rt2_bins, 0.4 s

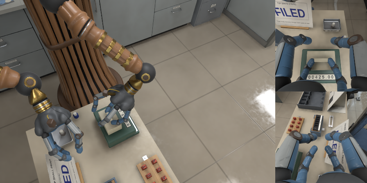R 745 -319 250, 77 4 -64, -42 -73 -54, 42, tips 0 -30 179, 30 0 179, 0 31 179, -31 0 179. L 645 -139 166, -9 -70 -71, -75 -43 51, 84, tips 0 52 179, 52 0 179, -6 -51 177, -49 -5 178. Camera 1051 -263 995, -44 33 -84, 57 82 3

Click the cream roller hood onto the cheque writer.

0 129 131 128 128 128 129 200 128 128 128 128 128 128 128 128 128 128 128 128 130 148 162 128 128 129 137 128 131 128 131 128 128 142 119 133 113 139 136
